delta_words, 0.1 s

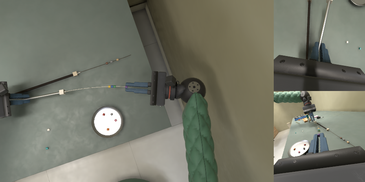R -21 824 79, -100 7 6, 6 0 100, 7. L -381 853 41, 48 87 8, 17 0 -98, 7. Camera 1677, 1 100 8, 100 -1 0

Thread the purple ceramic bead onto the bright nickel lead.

R left 4 close 3 L right 0 tipaway 0 close 7
